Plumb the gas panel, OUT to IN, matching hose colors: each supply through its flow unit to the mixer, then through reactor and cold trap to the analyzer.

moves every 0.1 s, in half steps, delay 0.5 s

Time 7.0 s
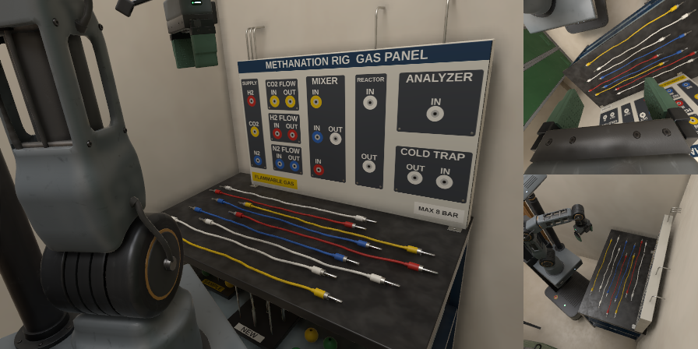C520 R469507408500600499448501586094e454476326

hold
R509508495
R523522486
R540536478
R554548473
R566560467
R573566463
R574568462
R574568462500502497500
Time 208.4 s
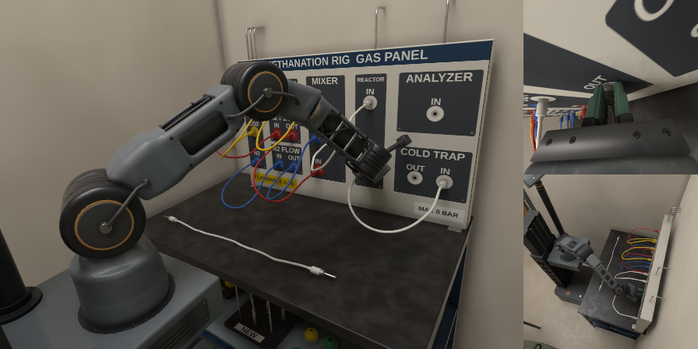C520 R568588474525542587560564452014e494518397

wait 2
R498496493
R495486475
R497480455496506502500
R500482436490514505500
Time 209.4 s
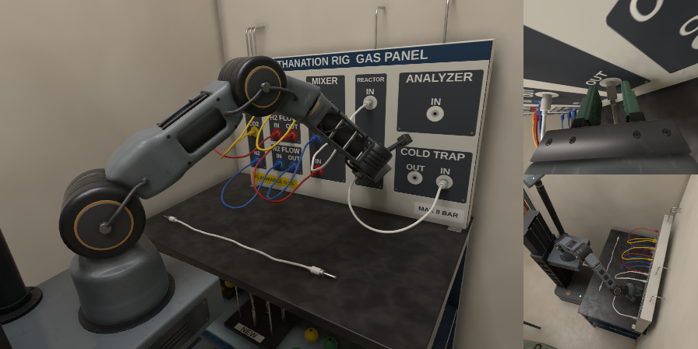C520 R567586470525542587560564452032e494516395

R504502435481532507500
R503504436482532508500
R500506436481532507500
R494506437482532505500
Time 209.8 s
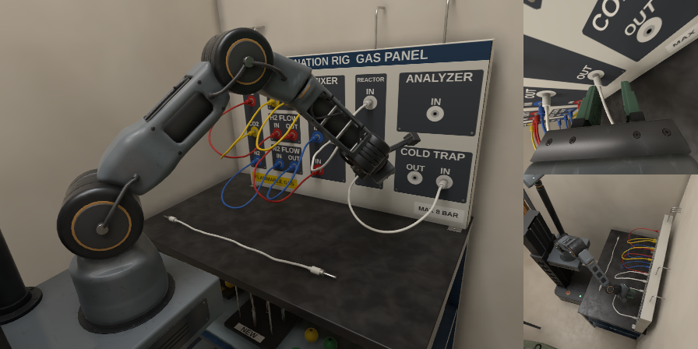C520 R568584454538552576546561435032e489506389

R490506438482534505500
R488510441482534505500
R484512446480532504500
R477518451480532504500
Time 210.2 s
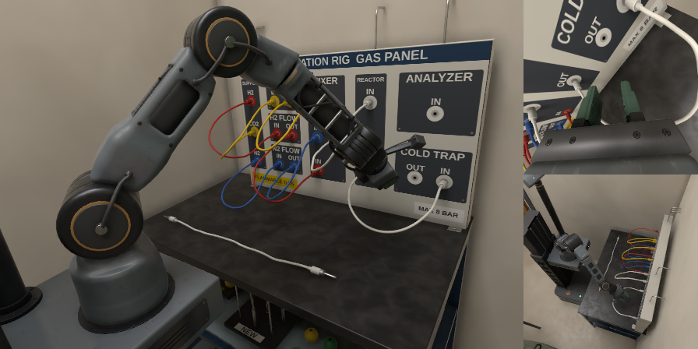C520 R569585440551564557525552418032e484499386

R473520455480532504500
R468524461480532504500
R464526466480532501500
R458530472480532501500
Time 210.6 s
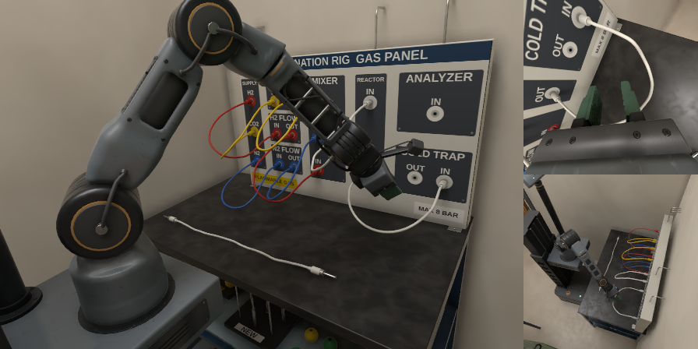C520 R566586426560573533501540409032e479494384

R456532477479532500500
R454532483480532499500
R450532488480530496500
R447532491481532494500
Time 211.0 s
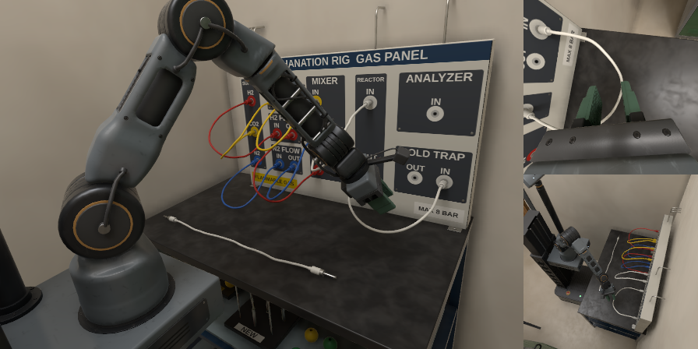C520 R560591416563578507478526406032e475492385

R440532496482532493500
R435530502482532490500
R427530505482532490500
R420530507484532491500
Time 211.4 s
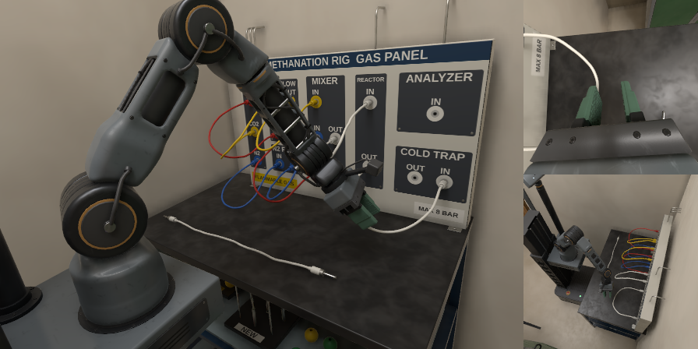C520 R550597412562576480455513411032e474493391

R417530510482532493500
R419526511484528494500
R427522511488524495500
R442516508490520496500
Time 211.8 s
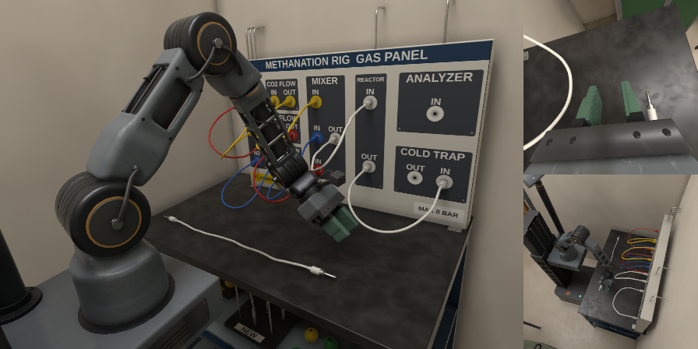C520 R536604411559567455436505424032e474498400

R462510507493514499500
R485504502
R496502499
R500500500500500500500
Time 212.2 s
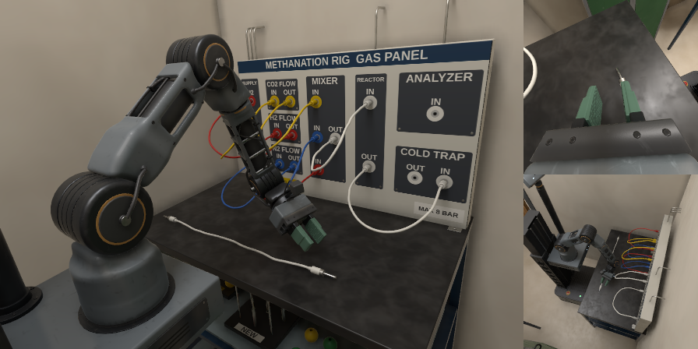C520 R518610413551556435421501439032e470505413

R502500501
R509502492
R529508470500498500500
R542518455500496500500
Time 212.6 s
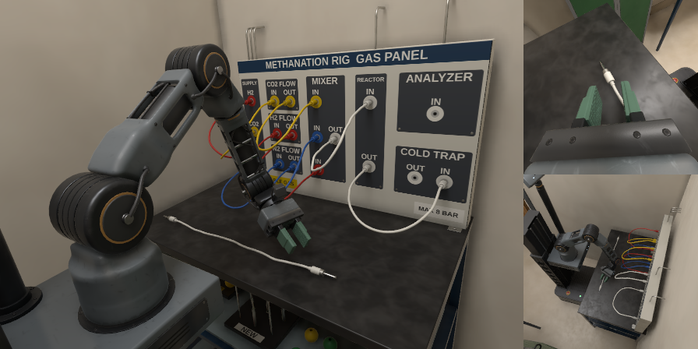C520 R511611414546553429416500446032e468509418

R535528457
R523532467
R513532482
R507524492
